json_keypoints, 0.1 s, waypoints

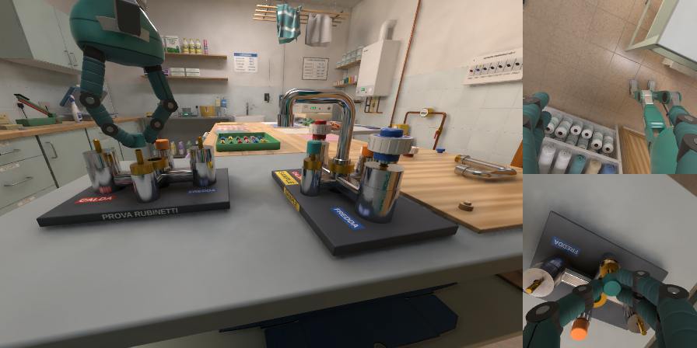R 500 -27 979, 0 6 -100, -20 98 6, 11, tips 0 -15 145, 12 14 147, -12 14 147. L 301 380 1117, 0 0 -100, 0 -100 0, 126, tips 0 75 145, 12 -74 147, -12 -74 147. Base. Head -30 20. Camera 184 -47 1013, 81 -47 -34, -50 -87 0
{"right": {"points": [499.5, -34.3, 1098.7, 502.7, -41.9, 978.0, 496.4, -11.3, 979.9], "thumb": [0.0, -14.7, 145.1], "index": [11.5, 13.7, 146.9], "middle": [-11.5, 13.6, 146.6]}, "left": {"points": [300.1, 379.3, 1236.5, 300.6, 306.6, 1116.3, 300.7, 452.7, 1116.7], "thumb": [0.0, 75.1, 145.4], "index": [11.5, -74.0, 146.6], "middle": [-11.5, -74.0, 146.6]}, "base": [0.0, 0.0, 0.000], "head": [-0.523, 0.349]}

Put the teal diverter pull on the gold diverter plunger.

{"right": {"points": [499.8, -34.3, 1096.3, 501.7, -36.5, 975.9, 497.7, -17.0, 977.2], "thumb": [0.0, 0.0, 138.4], "index": [11.5, 1.5, 141.7], "middle": [-11.5, 2.5, 142.2]}, "left": {"points": [301.0, 380.2, 1236.4, 300.9, 307.1, 1116.4, 301.0, 453.2, 1116.4]}, "base": [0.0, -0.2, 0.000], "head": [-0.529, 0.349]}
